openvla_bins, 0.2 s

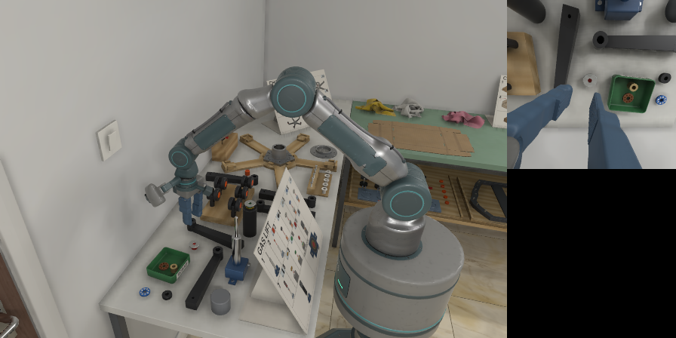R -214 167 1240, -4 86 51, -53 41 -74, 33. Base. Camera 908, 1 -86 -52

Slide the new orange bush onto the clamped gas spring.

140 103 155 128 141 135 92 128 128 128
